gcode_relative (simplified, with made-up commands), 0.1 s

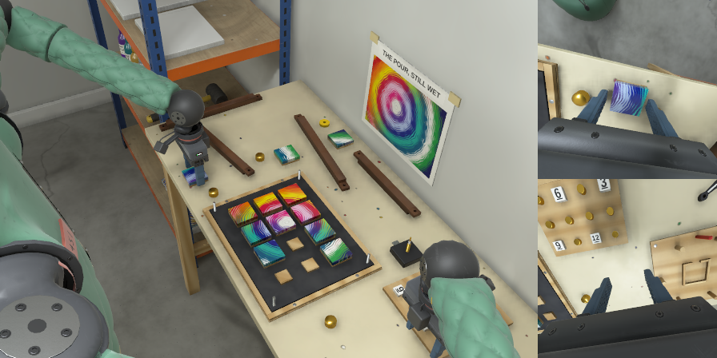R 652 -287 113, 0 0 -100, -6 -100 0, 57. L 523 419 23, 0 0 -100, 6 100 0, 67. Base. Camera 144 -590 1029, 37 61 -70, 85 -52 -1

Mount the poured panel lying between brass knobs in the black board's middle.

T2 G91 G1 X-0.4 Y-0.1 Z-2.5 A0.0 B0.0 C0.0 S27.3
